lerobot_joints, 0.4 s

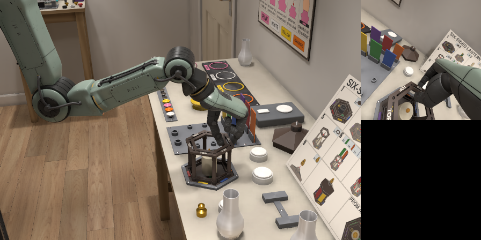R joints 33 6 108 9 -77 -13, 545 -248 955, 0 -1 -100, 94 -33 0, 7, tips 20 37 149, 21 72 150, 8 54 76, -13 51 67. Torso joints 767. Base. Camera 20 -1108 1556, 36 80 -47, 90 -43 -3
{"j1.pos": 33.3, "j2.pos": 6.2, "j3.pos": 107.5, "j4.pos": 8.5, "j5.pos": -77.4, "j6.pos": -13.4, "grip.pos": 6, "thumb_x.pos": 19.6, "thumb_y.pos": 37.3, "thumb_z.pos": 148.6, "index_x.pos": 21.2, "index_y.pos": 71.9, "index_z.pos": 149.8, "middle_x.pos": 8.3, "middle_y.pos": 54.3, "middle_z.pos": 75.9, "ring_x.pos": -13.3, "ring_y.pos": 51.4, "ring_z.pos": 67.2, "t1.pos": 767.0, "forward.pos": 0.0, "left.pos": 0.0, "turn_left.pos": 0.0}

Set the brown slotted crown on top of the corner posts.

{"j1.pos": 33.3, "j2.pos": 6.0, "j3.pos": 106.8, "j4.pos": 8.5, "j5.pos": -76.5, "j6.pos": -13.6, "grip.pos": 0, "thumb_x.pos": 19.6, "thumb_y.pos": 40.3, "thumb_z.pos": 147.6, "index_x.pos": 21.2, "index_y.pos": 68.8, "index_z.pos": 148.8, "middle_x.pos": 8.2, "middle_y.pos": 53.4, "middle_z.pos": 76.5, "ring_x.pos": -13.3, "ring_y.pos": 50.5, "ring_z.pos": 67.7, "t1.pos": 767.1, "forward.pos": 0.0, "left.pos": 0.0, "turn_left.pos": 0.0}
